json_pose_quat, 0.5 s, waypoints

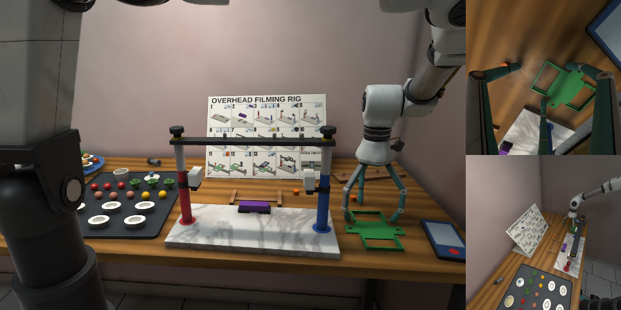R 380 -599 816, 0 0 -100, -100 -2 0, 110, tips 0 -61 199, 53 31 200, -53 31 199. Base. Camera -346 -366 1253, 92 15 -35, 14 -99 -5
{"arm": {"position": [0.380, -0.599, 0.816], "rotation": [0.002, 0.712, -0.702, -0.001], "gripper": 0.110, "thumb": [0.000, -0.061, 0.199], "index": [0.053, 0.031, 0.200], "middle": [-0.053, 0.031, 0.199]}, "base": [0.000, 0.000, 0.000]}

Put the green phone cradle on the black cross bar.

{"arm": {"position": [0.379, -0.599, 0.810], "gripper": 0.105, "thumb": [0.000, -0.057, 0.199], "index": [0.050, 0.029, 0.199], "middle": [-0.050, 0.029, 0.199]}}
